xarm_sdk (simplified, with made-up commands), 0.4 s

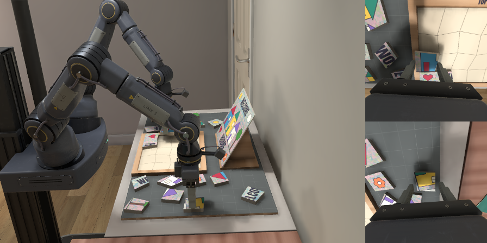R 518 -379 46, 0 0 -100, 0 -100 0, 66. L 421 94 62, 0 0 -100, -9 -100 0, 56. Base. Camera 535 -1330 697, -3 92 -39, 100 1 -6
right.set_servo_cartesian([517.9, -378.9, 45.7, -179.8, -0.2, -0.2])
right.set_gripper_position(512)
left.set_servo_cartesian([421.2, 93.8, 62.0, -179.9, -0.3, -5.2])
left.set_gripper_position(432)
base.move(0.0, 0.0, 0.0)

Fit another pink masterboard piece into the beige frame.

right.set_servo_cartesian([518.1, -378.6, 45.7, -179.8, -0.2, -0.2])
left.set_servo_cartesian([411.9, 85.7, 57.1, -180.0, 0.0, -6.1])
left.set_gripper_position(418)
base.move(0.1, 0.0, 0.0)
